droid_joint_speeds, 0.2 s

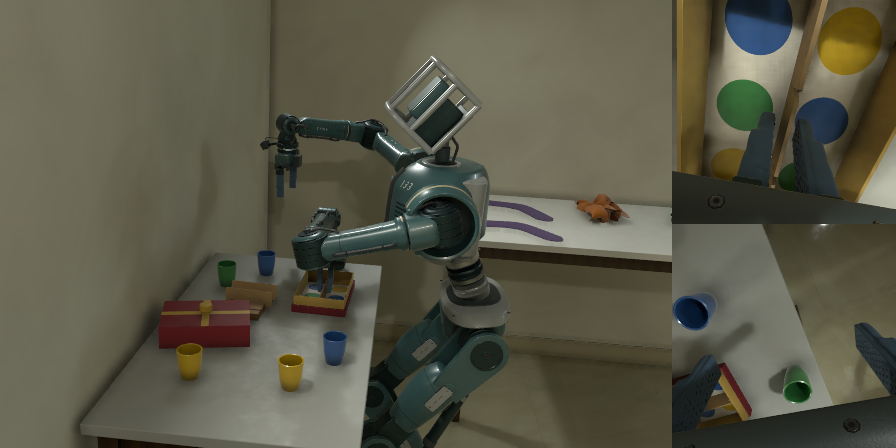R joints 118 64 -107 92 -78 98 -139, 459 -383 240, -1 0 -100, -25 -97 0, 110. L joints 76 3 -94 101 75 -88 2, 319 -75 35, -1 0 -100, -99 13 1, 17. Torso joints 323. Base. Camera 298 1765 829, 0 -95 -31, -100 -1 5

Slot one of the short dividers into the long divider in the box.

[0.00, 0.00, 0.00, 0.00, 0.00, 0.00, 0.00, 0.00, 0.13, -0.01, 0.15, 0.07, 0.16, -0.14, 0.04, 0.85, 0.001, 0.000, 0.000, 0.00]
